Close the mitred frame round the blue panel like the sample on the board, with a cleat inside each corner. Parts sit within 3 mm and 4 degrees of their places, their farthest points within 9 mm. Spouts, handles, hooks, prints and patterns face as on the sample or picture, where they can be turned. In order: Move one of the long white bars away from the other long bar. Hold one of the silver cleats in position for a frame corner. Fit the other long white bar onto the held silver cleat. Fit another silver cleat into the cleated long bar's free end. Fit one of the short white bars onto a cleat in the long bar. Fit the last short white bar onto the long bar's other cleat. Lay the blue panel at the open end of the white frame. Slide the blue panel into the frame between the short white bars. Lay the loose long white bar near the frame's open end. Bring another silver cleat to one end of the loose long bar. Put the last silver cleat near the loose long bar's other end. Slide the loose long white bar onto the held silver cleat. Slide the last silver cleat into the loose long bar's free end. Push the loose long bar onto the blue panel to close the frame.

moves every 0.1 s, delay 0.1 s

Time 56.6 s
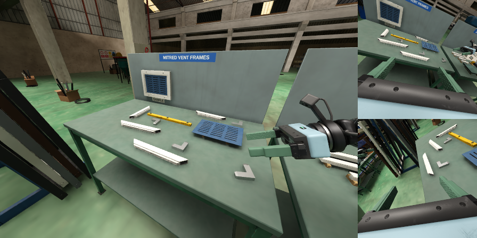C526 R548549317414539533544525586110e647537243 L404531289556529578583487445110e361563188 E488527

hold
E506510
E520534
E536561
E544576
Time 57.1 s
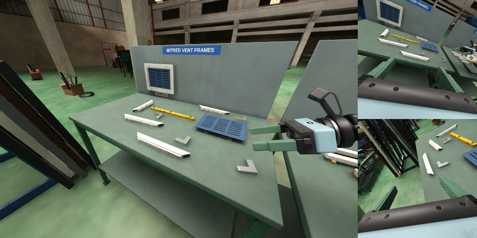C531 R552547316415539536548525584110e647535237 L407529294559529575580487442110e360562195 E491531

E539568
hold
hold
hold
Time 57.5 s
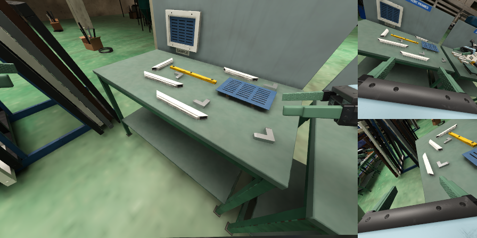C546 R565542310422539549560525576110e647530217 L418524311570529565570487430110e356556220 E500546

hold
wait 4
L500501501
L499503502
L498505503499500500500e501504502
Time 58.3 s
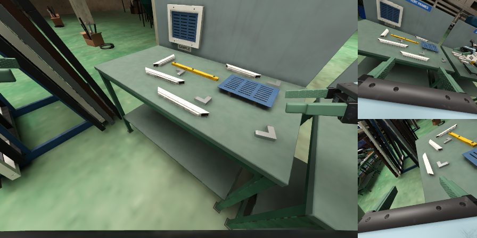C547 R565542310422539550561525576110e647530216 L419524312570529565570487430110e356556221 E500547

L498507504498500499500e502506505
L498509506498499499500e502507505
L498512508497499499500e502507505
L498514509496500500500e503509509
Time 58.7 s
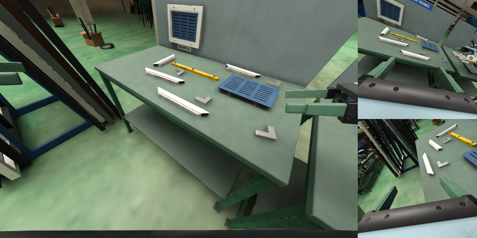C547 R565542310422539550561525576110e647530216 L418527314570530564570485430110e357558223 E500547

L500516510496501500500e504512511
L502519512496501500500e504512511
L504520512496501500500e505511512
L506521513495501500500e506512514
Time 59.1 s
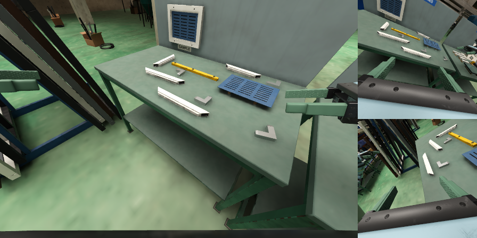C547 R565541310422539550561525576110e647530216 L418534318571533562569481430110e358563227 E500547

L509523514495502501500e507512517
L512524515495503501500e508511519
L516524515495504502500e508509521
L519524514494504503500e509508523
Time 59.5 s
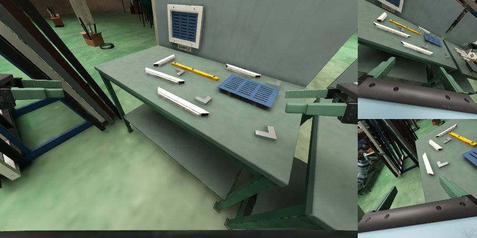C547 R565542310422539550561525576110e647530216 L423544324573538557567476430110e361568234 E500547

L523524513494505504500e510507525
L527522512495507505500
L533519509495509506500
L538514504496510507500
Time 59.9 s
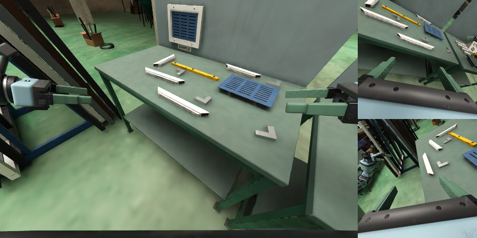C547 R565541310422539550561525576110e647530216 L433554330575547546562474426110e366571245 E500547

L540511501496511507500e516497533
L540509499497511509500e517493533
L538508498497511510500e518490533
L536507497498511511500e518487532
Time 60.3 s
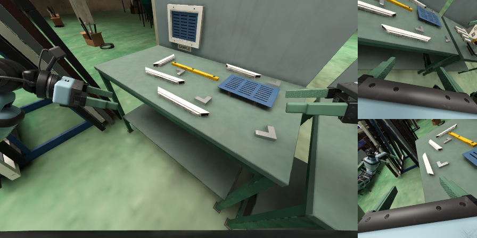C547 R565541310422539550561524576110e647530216 L450560331575558531552476418110e373570260 E500547

L533507497499510512500e518485530
L530506496500509513500e517483527
L526505496500509513500e517482525
L522504496500508512500e516481522
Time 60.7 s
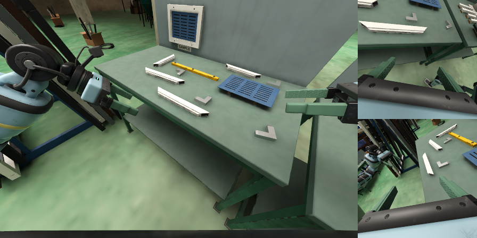C547 R565541310422539550561525576110e647530216 L465563329567572518542483411110e381564273 E500547

L519504496501507512500e515481519
L515503497502506512500e513482516
L512503498502504511500e512483514
L509502498501503510500e510484511
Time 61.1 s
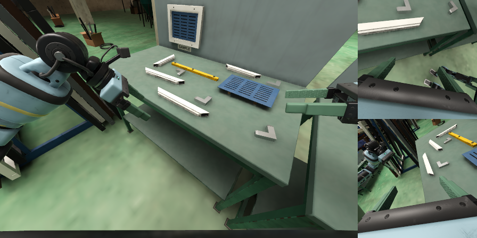C547 R565542310422539550561525576110e647530216 L474565328554583513534492406110e388556282 E500547

L507501498501503508500e509486509
L505501499501503507500e508490507
L503501499501502505500e506492505
L502500500501501503500
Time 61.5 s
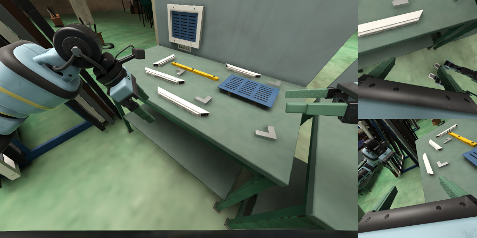C547 R565541310422539550561525576110e647530216 L477565327543589512531498405110e392550286 E500547

hold
L500501500
hold
hold
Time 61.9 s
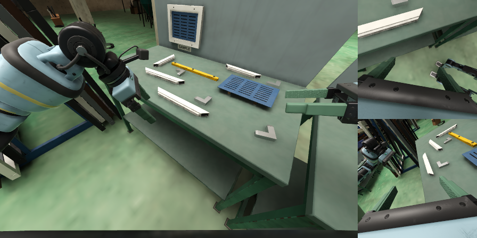C547 R565542310422539550561525576110e647530216 L478566327541591513530500405110e393548287 E500547

hold
R498504500498505496500 L500509501
R496508499495511493500 L499518501500499501500
R495509499494514492500e498486501 L498522501
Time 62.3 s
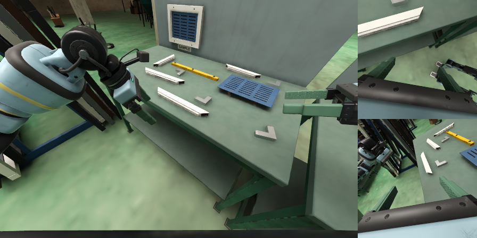C547 R565543310427543553565524572110e647529216 L477568327540591513530500405110e393549287 E500547

R496509499494515492500e497480502 L499521502
R496510500493515493460e495475506 L500522502500500500460
R496510500492515493460e489456506 L500519501501500500460
R495510499492516493463 L499515501501500500460
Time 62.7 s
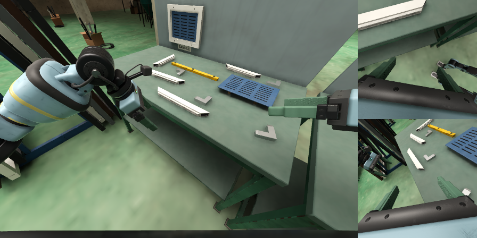C547 R563547309445556562582522553093e645521218 L477578328540591513531500405099e392554285 E500547

R494510499491517493500 L498510501500500500472
R493512500488519494500 L499506500
R493514500486521494500
R493515499485522495500e459453530
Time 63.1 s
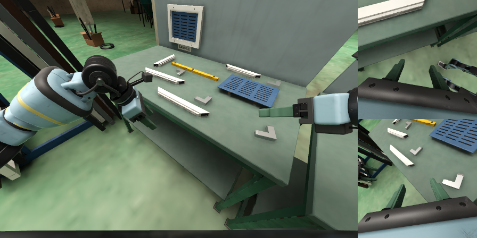C547 R560552309469571563595518526064e634494223 L477582328540591513531500405064e391556284 E500547

R493515498485523496500e466470534
R493515499485523498500e474485537
R493516499485523499500e479495538
R493515499484522500500e483501537
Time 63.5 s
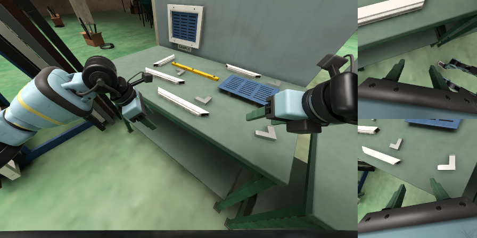C547 R557560308496587549598514484064e616479242 L477582328540591513531500405064e391556284 E500547

R493515499484522502500e488507536
R493514499485522503500e493512534
R494515499486523504500e497517532
R494515499486523506500e501522529
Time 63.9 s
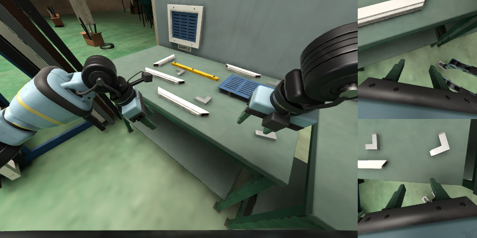C547 R554566308505595530588510454064e613482253 L477581328540591513531500405064e391556284 E500547

R493515499486522507500e505525525
R493515499487522508500e508528522
R494515499488522509500e510528517
R494514499489523511500e509522510
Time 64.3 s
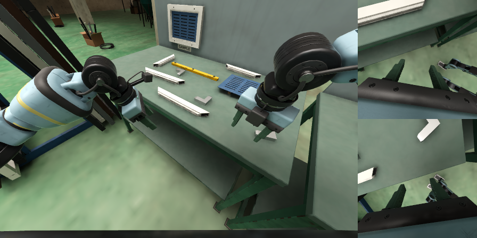C547 R551572307500600509566506425064e614493265 L477581328540591513531500405064e391556284 E500547

R494514499490523511500e508516505
R494514499492522511500e509514502
R494513499493520511500
R495511499495517511500
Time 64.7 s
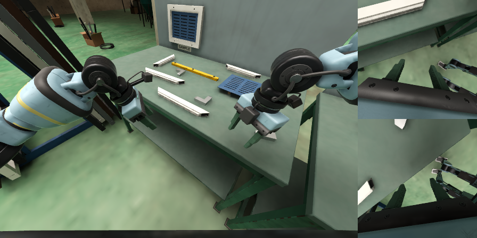C547 R548578307484599497536503407064e618501268 L477582328540591513531500405064e391556284 E500547

R496508500496513508500
R498504500498507504500
hold
hold
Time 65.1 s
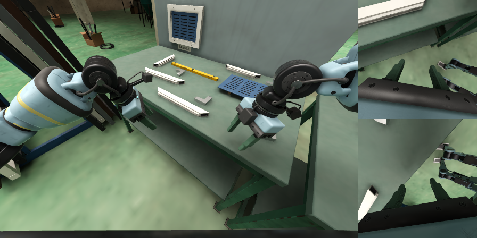C547 R547581307474596495520500402064e621504267 L477582328540591513531500405064e391556284 E500547

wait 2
B501502498
B502505497
B503507495
R499500500 B504509494
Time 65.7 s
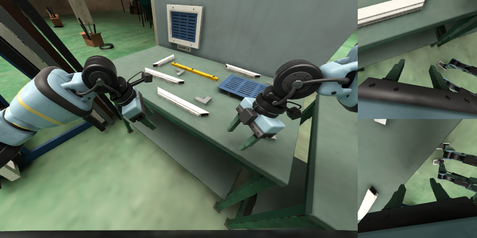C547 R547581307474596495521501402064e621505267 L477582328540591513531500405064e391556284 E500547

B506511492
B507512491
B507514489
B508516488
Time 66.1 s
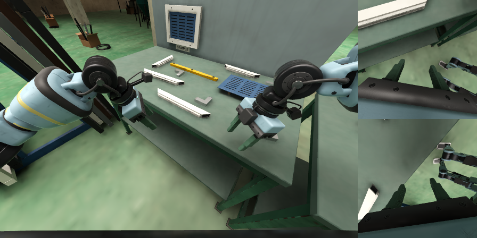C547 R547581307474597495521501402064e621504267 L477582328540591513531500405064e391556284 E500547

B509519486
B510520485
B511522484
B511524483
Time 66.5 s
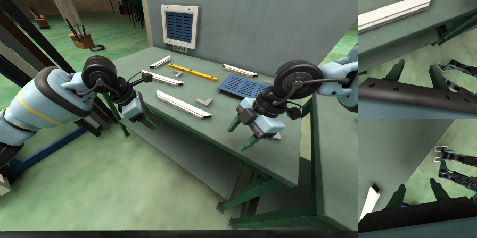C547 R547581307474597495521501402064e621504267 L477582328540591513531500405064e391556284 E500547

B512525481
B513527480
B515528479
B515530478
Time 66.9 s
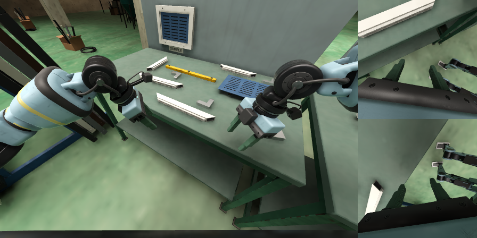C547 R547581307474596495521501402064e621505267 L477582328540591513531500405064e391556284 E500547

B516531477
L500500500 B516532476
B517533475
B518535474
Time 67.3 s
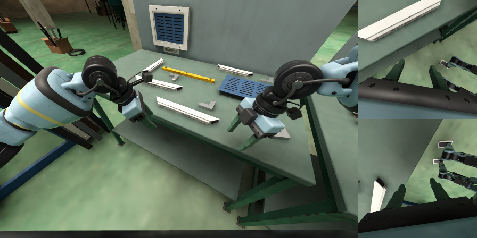C547 R547581307474597495521501402064e621505267 L477582328540591513531500405064e391556284 E500547

B518536473
B518536473
B519537472
B519538472
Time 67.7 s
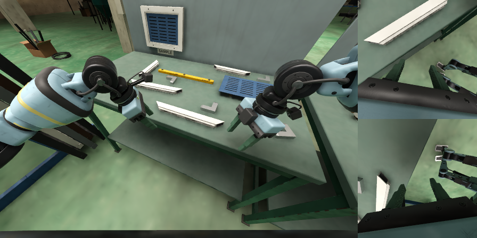C547 R547581307474597495521501402064e621504267 L477582328540591513531500405064e391556284 E500547

B520538471
B520539471
B520540471
B520540471
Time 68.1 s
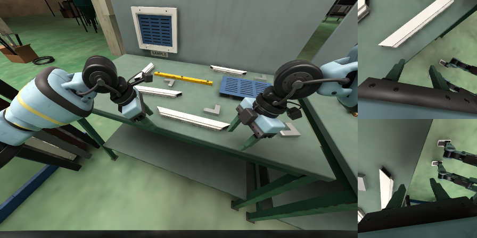C547 R547581307474597495521501402064e621504267 L477582328540591513531500405064e391556284 E500547

B520539470
B521539470
B521540470
B520540470
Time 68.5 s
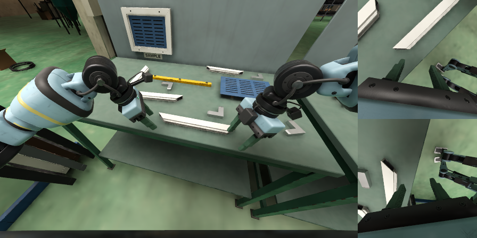C547 R547581307474597495521501402064e621504267 L477582328540591513531500405064e391556284 E500547

B520540470
B520539471
B520538471
B519538472
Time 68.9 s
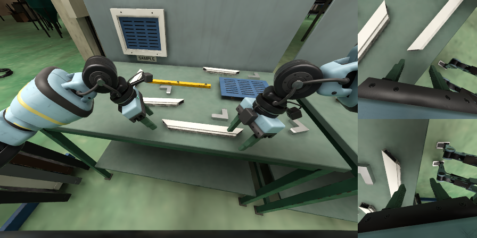C547 R547581307474597495521501402064e621504267 L477582328540591513531500405064e391556284 E500547

B519538472
B519537473
B518536473
B517534474
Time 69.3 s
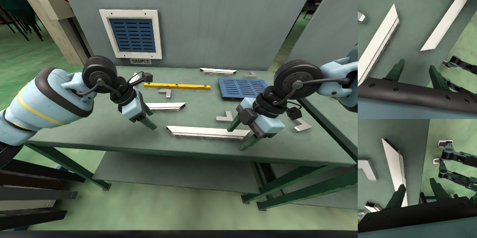C547 R547581307474597495521501402064e621505267 L477582328540591513531500405064e391556284 E500547

B517533475
B517533476
B516532476
B515530477
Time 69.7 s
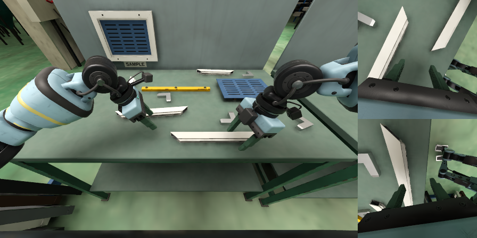C547 R547581307474596495521501402064e621505267 L477582328540591513531500405064e391556284 E500547

B514529479
B514527480
B513526481
B512524482
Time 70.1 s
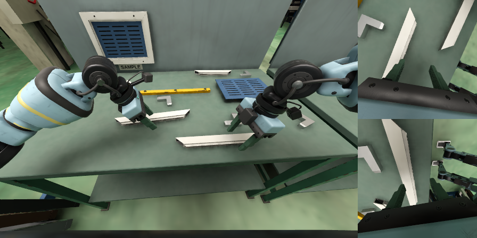C547 R547581307474597495521501402064e621505267 L477582328540591513531500405064e391556284 E500547

B511522483
B510521484
B509519486
B509517488
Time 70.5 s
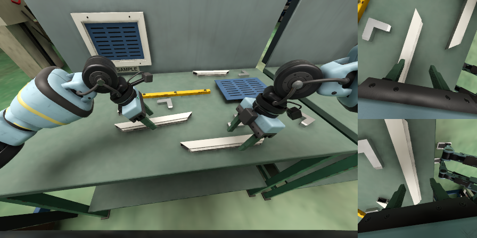C547 R547581307474597495521501402064e621504267 L477582328540591513531500405064e391556284 E500547

B508515489
B507514490
B505512491
B504509493
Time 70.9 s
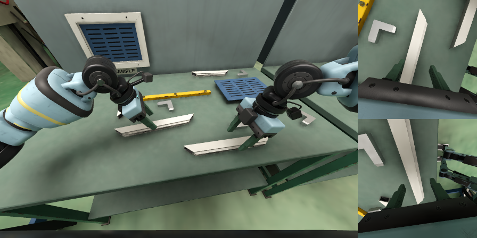C547 R547581307474597495521501402064e621504267 L477582328540591513531500405064e391556284 E500547

B503507495
B503505496
hold
B501501499
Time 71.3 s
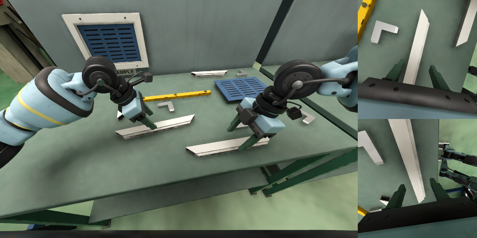C547 R547581307474597495521501402064e621504267 L477582328540591513531500405064e391556284 E500547

hold
hold
hold
L500506500
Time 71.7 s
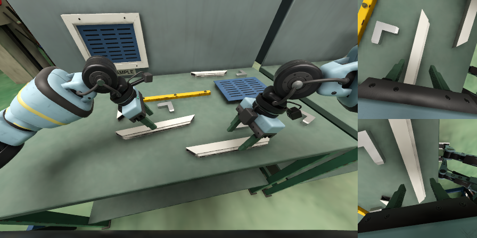C547 R547581307474597495521501402064e621504267 L477582328540591513531500405064e391556284 E500547

L500511500
L500509500
hold
hold
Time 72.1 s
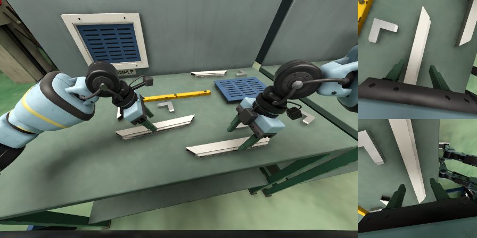C547 R547581307474597495521501402064e621504267 L477585328540591513531500405064e391558284 E500547

hold
L505507504500502500500
L510515508500503500500
L508520507
L503520503500501500500
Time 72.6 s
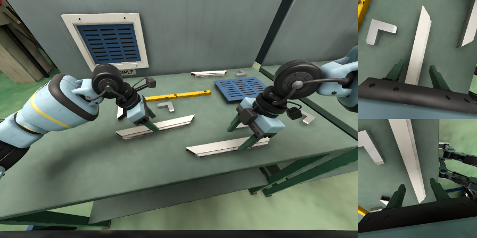C547 R547581307474597495521501402064e621504267 L479588330540591512528500404064e393559285 E500547

L501517500
L500512500
L500507500
hold
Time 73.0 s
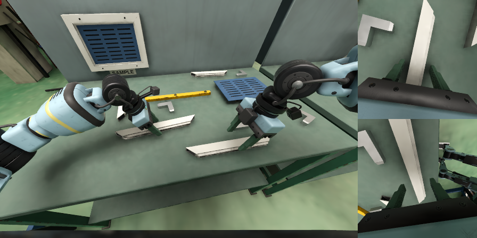C547 R547581307474597495521501402064e621504267 L480595330540591512527500404064e394563284 E500547

L500500500
L500500500500500500464
hold
hold
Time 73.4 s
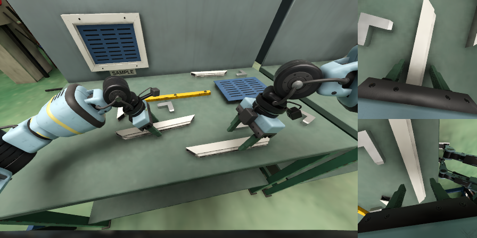C547 R547581307474597495521501402064e621504267 L480596330540591512528500404062e393563284 E500547

hold
hold
hold
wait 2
L500487500
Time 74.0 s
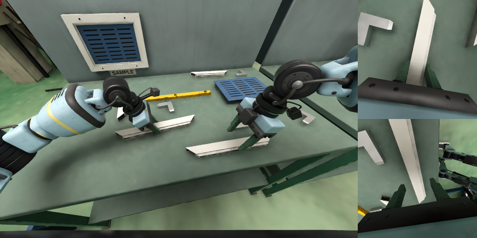C547 R547581307474597495521501402064e621504267 L480596330540591512528500404038e394563284 E500547

L498474500500499500500
L490468500501493500500
L480471499500486500500
L469481498500479500500
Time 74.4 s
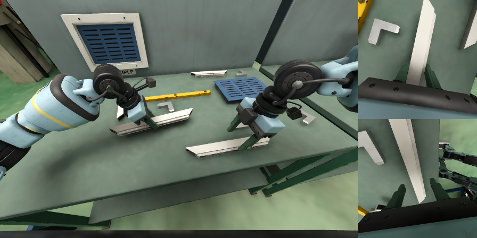C547 R547581307474596495521501402064e621504267 L477586330539591515535501406038e392559284 E500547

L462492498500474499500
L459499497500471499500
L458500498500471500500
L459499498500471500500
